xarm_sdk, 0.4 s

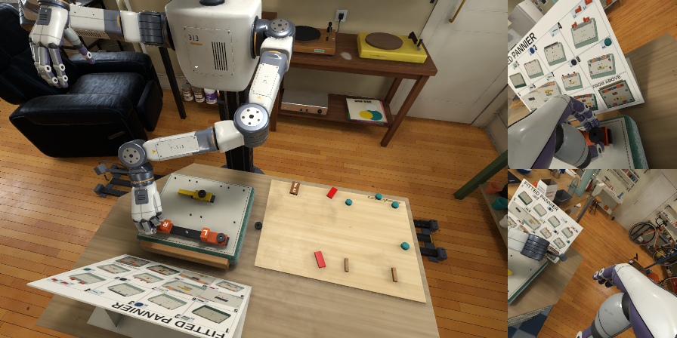R 408 -265 451, 0 0 -100, 100 0 0, 96, tips 15 -12 123, 21 106 124, 4 106 125, -13 107 122, -28 104 102. L 638 -61 109, 0 1 -100, -94 -35 0, 23, tips 15 -28 124, 24 -66 125, 6 -66 126, -10 -40 66, -22 -39 59. Base. Camera 889 315 772, -61 -13 -78, -21 98 -1
right.set_servo_cartesian([408.3, -264.9, 450.5, -180.0, 0.0, 90.0])
right.set_gripper_position(850)
right.move_thumb(15.0, -12.0, 123.1)
right.move_index(21.1, 105.7, 124.2)
right.move_middle(4.0, 106.3, 125.3)
right.move_ring(-12.5, 106.7, 121.6)
right.move_little(-28.1, 104.4, 102.2)
left.set_servo_cartesian([638.1, -61.4, 109.0, 180.0, 0.4, -69.5])
left.set_gripper_position(206)
left.move_thumb(14.8, -27.8, 124.2)
left.move_index(23.7, -66.2, 125.4)
left.move_middle(6.2, -65.9, 125.6)
left.move_ring(-9.5, -40.1, 65.8)
left.move_little(-21.7, -39.2, 59.1)
base.move(0.0, 0.0, 0.0)

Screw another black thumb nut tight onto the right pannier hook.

right.set_servo_cartesian([407.6, -265.1, 450.4, -180.0, 0.0, 90.0])
left.set_servo_cartesian([637.4, -61.8, 109.1, 180.0, 0.1, -74.3])
left.set_gripper_position(47)
left.move_thumb(16.7, -45.1, 119.4)
left.move_index(22.8, -56.5, 123.4)
left.move_middle(6.2, -55.5, 121.8)
left.move_ring(-9.5, -40.1, 63.8)
left.move_little(-20.7, -39.2, 57.1)
base.move(0.0, 0.2, 0.0)
